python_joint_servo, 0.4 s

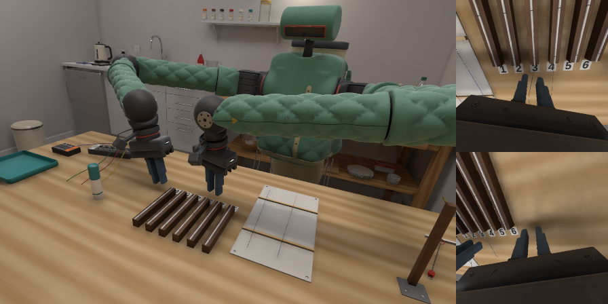R joints 99 53 -101 113 -78 74 -131, 709 -195 28, -4 24 -97, 15 -96 -24, 16. L joints 100 26 -100 109 101 -84 -107, 665 -35 34, -10 2 -100, -14 -99 0, 18. Torso joints 483. Camera 1138 262 382, -80 -45 -39, -51 86 7
right.servo_j([1.730, 0.925, -1.761, 1.975, -1.357, 1.284, -2.291])
right.gripper.move(0.016)
left.servo_j([1.743, 0.457, -1.740, 1.901, 1.771, -1.461, -1.871])
left.gripper.move(0.018)
torso.move(0.483)

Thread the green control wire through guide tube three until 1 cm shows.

left.servo_j([1.746, 0.468, -1.733, 1.929, 1.793, -1.473, -1.887])
